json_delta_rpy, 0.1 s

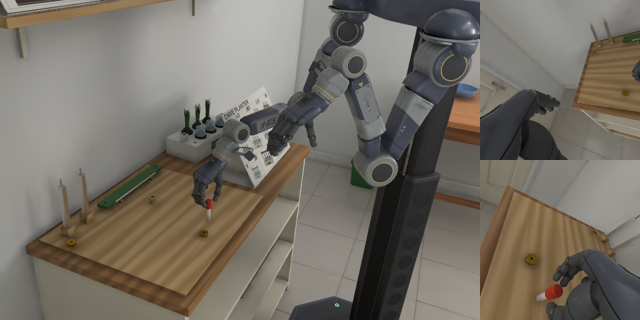R 555 -125 85, 0 0 -100, 94 33 0, 32, tips 15 23 124, 24 71 125, 6 70 125, -10 40 66, -21 39 60. L 428 146 385, 0 0 -100, -100 0 0, 96, tips 15 12 123, 21 -106 124, 4 -106 125, -13 -107 122, -28 -104 102. Base. Camera 924 1025 835, -34 -83 -45, -93 35 5

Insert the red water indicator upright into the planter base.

{"right": {"position": {"x": 0.1, "y": 0.9, "z": -1.0}, "grip": 0.25, "thumb": {"thumb_x": 0.0, "thumb_y": 1.0, "thumb_z": 0.0}, "index": {"index_x": 0.0, "index_y": -1.0, "index_z": 0.0}, "middle": {"middle_x": 0.0, "middle_y": -1.0, "middle_z": 0.0}}}
